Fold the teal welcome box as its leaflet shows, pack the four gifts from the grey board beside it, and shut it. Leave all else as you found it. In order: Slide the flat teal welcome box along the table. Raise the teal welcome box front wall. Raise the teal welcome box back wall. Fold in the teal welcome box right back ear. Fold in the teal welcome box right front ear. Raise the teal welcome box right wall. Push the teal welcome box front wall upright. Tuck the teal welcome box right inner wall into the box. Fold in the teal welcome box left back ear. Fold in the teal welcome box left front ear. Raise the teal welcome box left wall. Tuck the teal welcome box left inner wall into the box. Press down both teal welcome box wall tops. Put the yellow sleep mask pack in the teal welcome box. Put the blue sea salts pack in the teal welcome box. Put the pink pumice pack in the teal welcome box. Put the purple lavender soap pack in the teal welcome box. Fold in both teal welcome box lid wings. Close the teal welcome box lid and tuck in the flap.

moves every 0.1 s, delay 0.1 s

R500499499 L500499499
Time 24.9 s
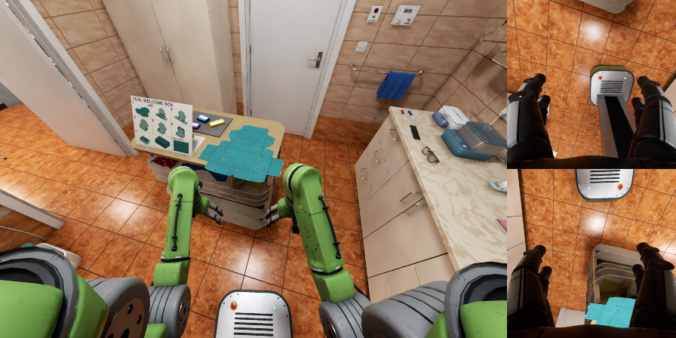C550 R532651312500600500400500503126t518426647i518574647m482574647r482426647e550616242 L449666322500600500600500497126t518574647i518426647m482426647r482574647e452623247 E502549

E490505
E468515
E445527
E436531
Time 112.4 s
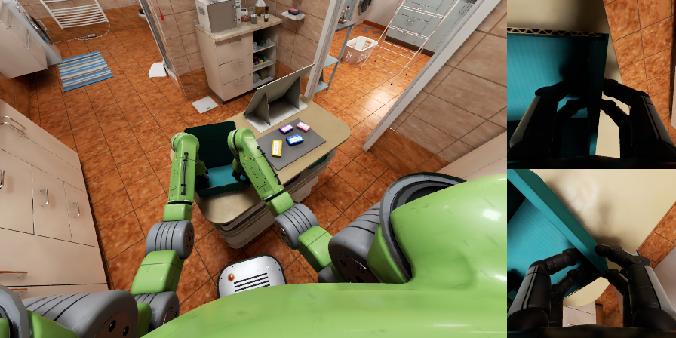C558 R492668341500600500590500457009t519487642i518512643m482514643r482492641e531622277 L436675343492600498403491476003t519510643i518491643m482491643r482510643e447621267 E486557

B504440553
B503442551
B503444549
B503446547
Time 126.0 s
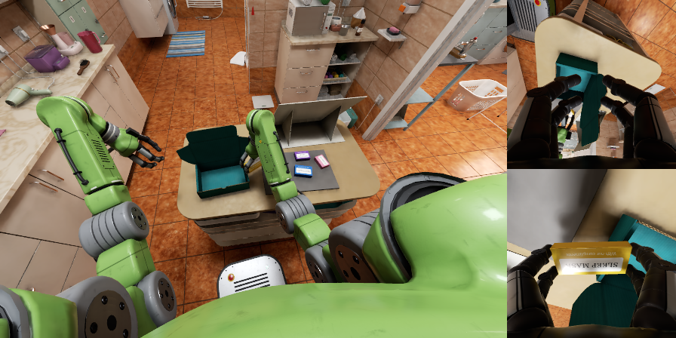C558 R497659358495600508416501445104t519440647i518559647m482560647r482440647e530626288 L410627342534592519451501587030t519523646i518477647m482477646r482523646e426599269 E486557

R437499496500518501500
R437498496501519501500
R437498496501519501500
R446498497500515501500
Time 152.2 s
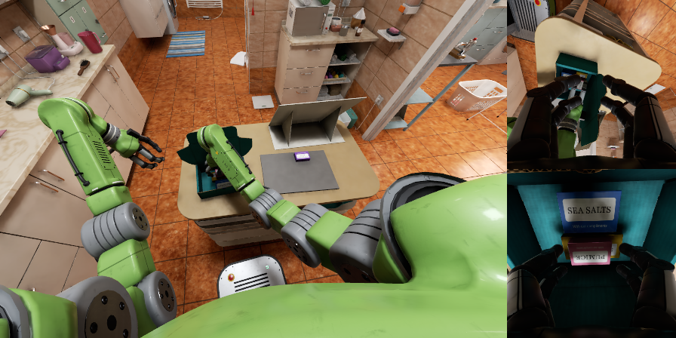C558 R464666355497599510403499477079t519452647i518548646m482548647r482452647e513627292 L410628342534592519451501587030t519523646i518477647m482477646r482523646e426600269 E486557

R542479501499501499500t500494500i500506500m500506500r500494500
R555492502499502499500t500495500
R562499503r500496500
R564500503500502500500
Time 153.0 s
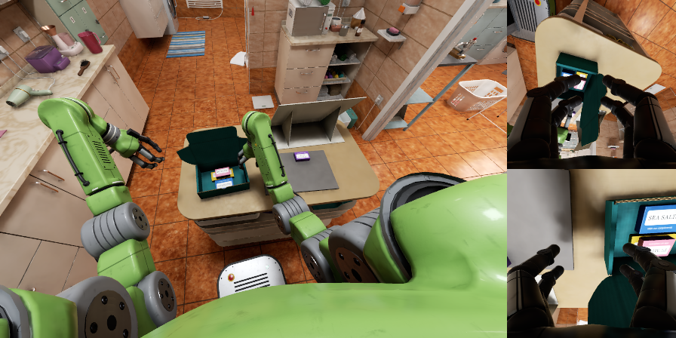C558 R507659358497599510402499481090t519447647i518553646m482553647r482447647e535631287 L410628342534592519451501587030t519523646i518477647m482477646r482523646e425600269 E486557

R560503517500502499500
R558504521500502499500
R557504525500503499500
R556504528500503499500
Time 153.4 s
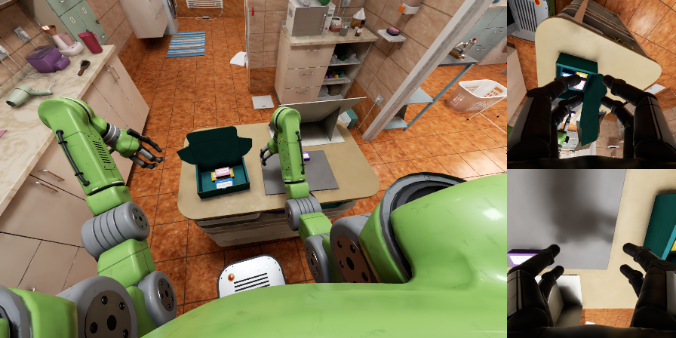C558 R532661367497599510401499484090t519447647i518553646m482553647r482447647e543631292 L410628342534592519451501587030t519523646i518477647m482477646r482523646e425600269 E486557

R555505528500502499500
R555504528501502499500
R555504528501503499500
R551504526
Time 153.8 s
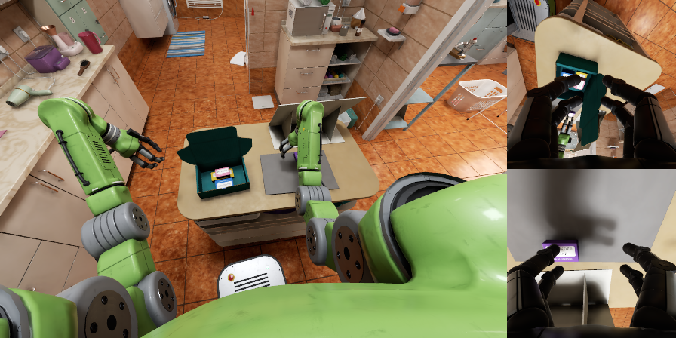C558 R555663379498600509401499487090t519447647i518553646m482553647r482447647e552627302 L410628342534592519451501587030t519523646i518477647m482477646r482523646e425600269 E486557

R532502516
R512499505502501499500
Re498487497
hold
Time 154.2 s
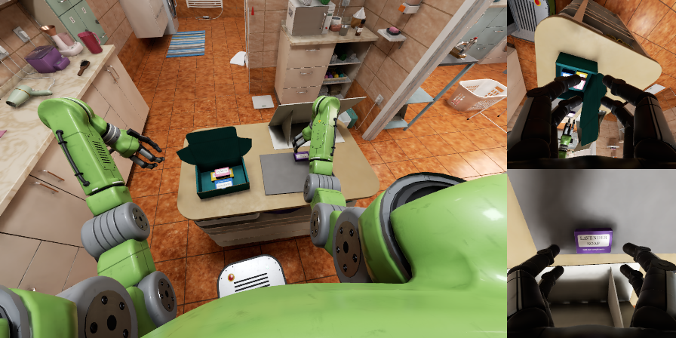C558 R567664384499600510401500489090t519447647i518553646m482553647r482447647e555625305 L409628342534592519451501587030t519523646i518477647m482477646r482523646e425600268 E486557

hold
R499499499500500500500
R499507499t500501500i500499500m500499500r500501500
R498521499
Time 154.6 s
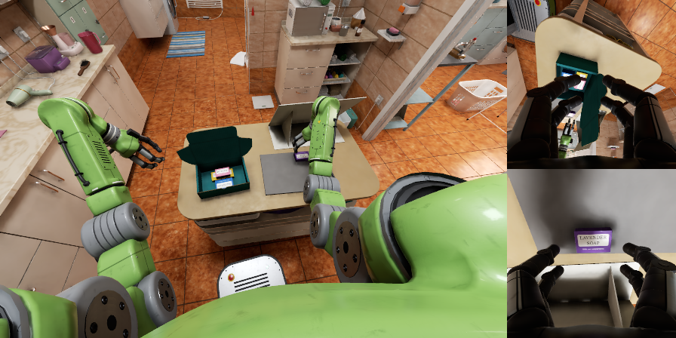C558 R566664385499599510401500489090t519447647i518553646m482553647r482447647e555625305 L410628342534592519451501587030t519523646i518477647m482477646r482523646e425600269 E486557

R498529499500499500500
R498529498
R499524498
R499521498
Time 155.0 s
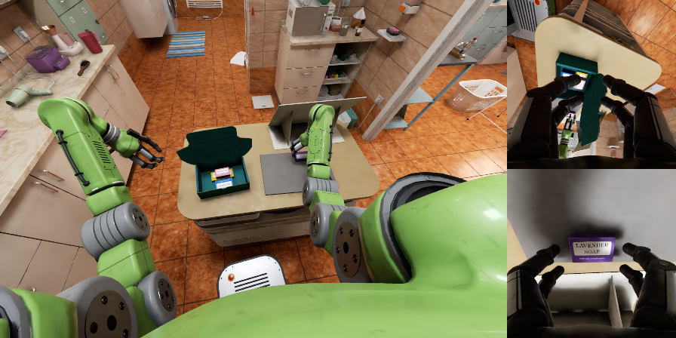C558 R566676384499600510401500488089t519448647i518553646m482553647r482447647e554628303 L409628342534592519451501587030t519523646i518477647m482477646r482523646e425600269 E486557

R500514499
R500506499
hold
hold
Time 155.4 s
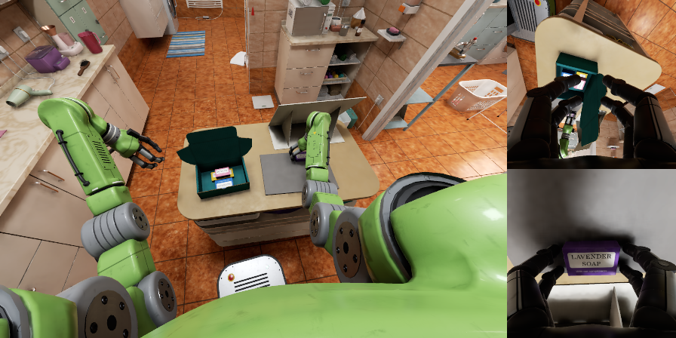C558 R565681385499600510401500488089t519448647i518553646m482553647r482447647e554629303 L409628342534592519451501587030t519523646i518477647m482477646r482523646e425600269 E486557

Rt500504500i500494500m500495500r500505500
hold
Rm500495500
Rt500502500i500494500m500495500r500505500
Rt500502500i500495500m500495500r500505500
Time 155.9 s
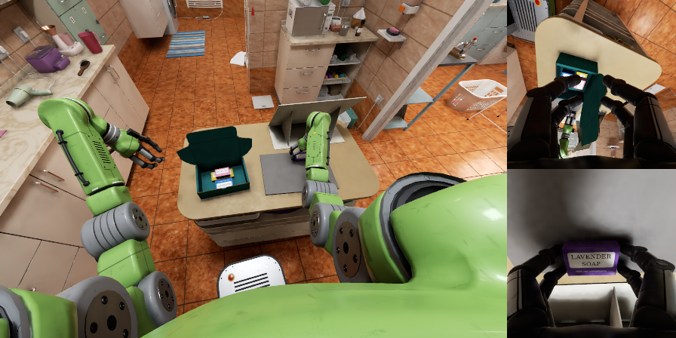C558 R565681385499599510401500488080t519452647i518547646m482548646r482452647e554629302 L409628342534592519451501587030t519523646i518477647m482477646r482523646e425600269 E486557

Rt500502500i500495500m500495500r500505500
Rt500503500i500495500m500495500r500505500
Rt500503500i500499500m500495500r500500499
Rt500504500m500500501r500500499
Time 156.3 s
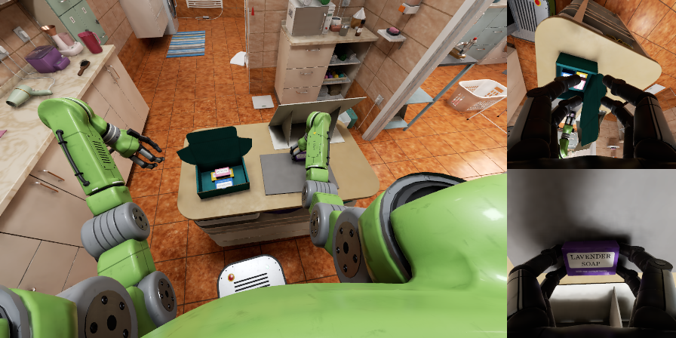C558 R565681385499599510401500488073t519454647i518544646m482543647r482454646e554629302 L409628342534592519451501587030t519523646i518477647m482477646r482523646e425600269 E486557

Rt500501500i500497500m500497500r500503500
Rt500504500i500491500m500492500r500510500
Rt500508500i500485499m500485499r500515500
Rt500509499i500484498m500484498r500516499
Rt500509499m500485498
Rm500486498
Ri500486499
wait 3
R499500498
hold
hold
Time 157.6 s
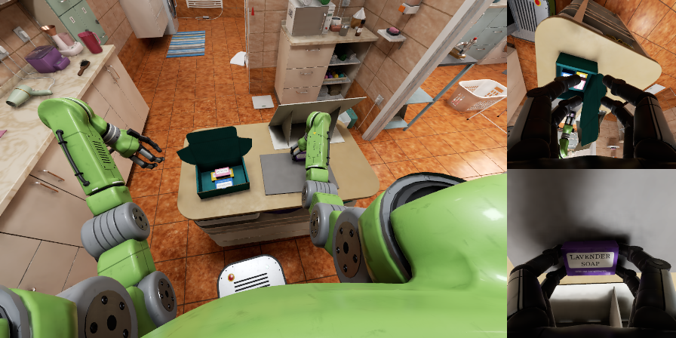C558 R565681384499599510401500488070t519456646i518542646m482542647r482456647e554629302 L409628342534592519451501587030t519523646i518477647m482477646r482523646e425600269 E486557

hold
R499477499
R498455498
R493447496
R484456490500499500500
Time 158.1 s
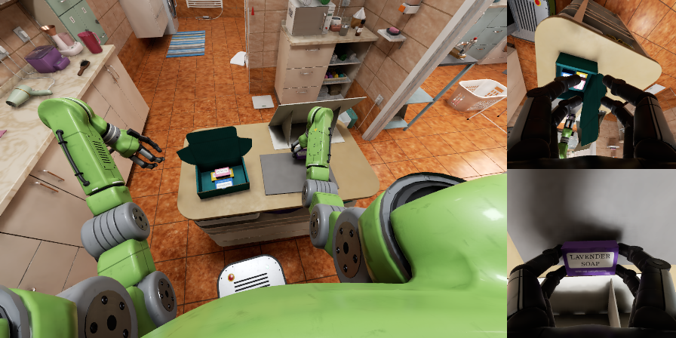C558 R565669384499599510401500488070t519456646i518542647m482542647r482456647e554627303 L409628342534592519451501587030t519523646i518477647m482477646r482523646e425600269 E486557

R469472482
R456486476499498500500
R448495472499498500500
R445497470499498500500
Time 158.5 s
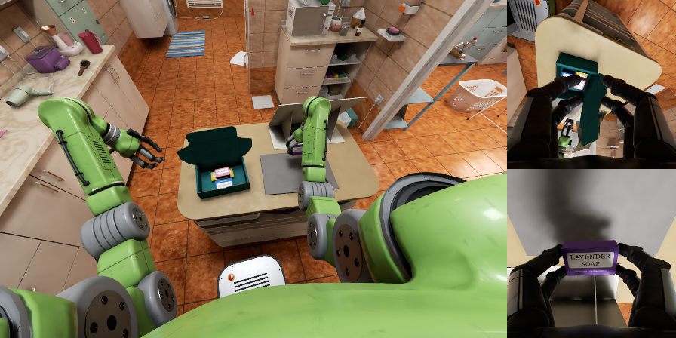C558 R550660376499599511401500486070t519456646i518542647m482542647r482456647e547629297 L409628342534592519451501587030t519523646i518477647m482477646r482523646e425600269 E486557

R444498469499498501500
R443498469500497501500
R443498471500497501500
R443499472499498501500
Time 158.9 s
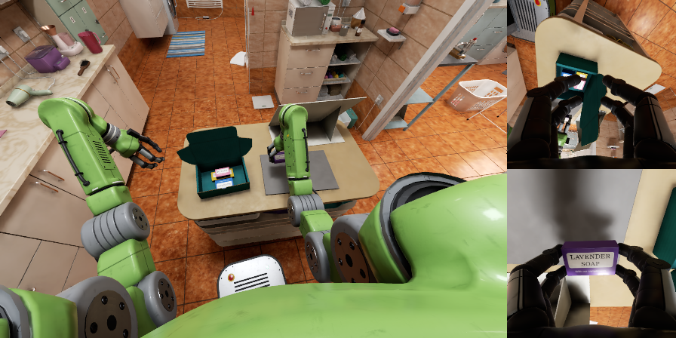C558 R527659364498599511401500483070t519456646i518542647m482542647r482456647e539632288 L410628342534592519451501587030t519523646i518477647m482477646r482523646e425600269 E486557

R442499474499498501500
R442499476
R441499478500498500500
R441499478
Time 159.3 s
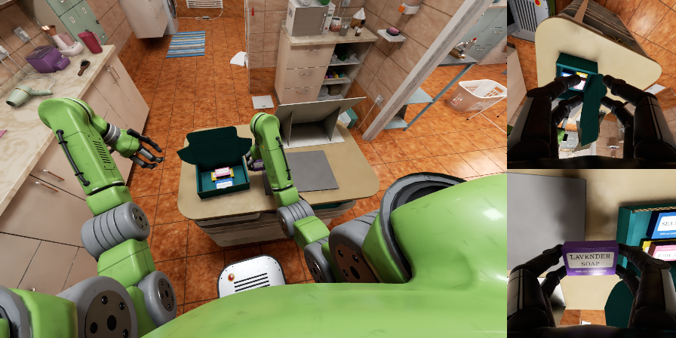C558 R503659354498599510402500481070t519456646i518542647m482542647r482456647e531632284 L410628342534592519451501587030t519523646i518477647m482477646r482523646e425600269 E486557

R441499479499498501500
R441500479
R441499479500499501500
R446499480500498501500
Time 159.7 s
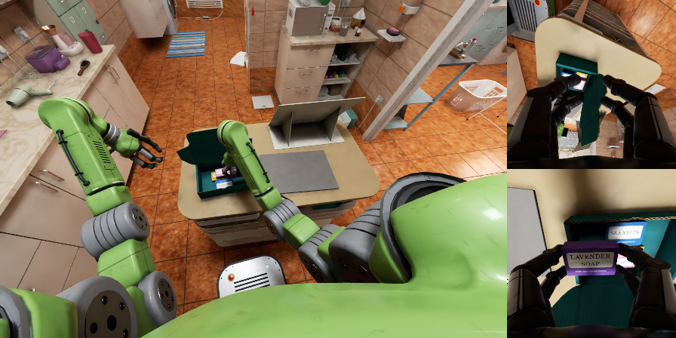C558 R477660345498600510402501479070t519456646i518542647m482542647r482456647e520631284 L410628342534592519451501587030t519523646i518477647m482477646r482523646e426600269 E486557

R466498487
R488498495
Re505486495
Re506486495
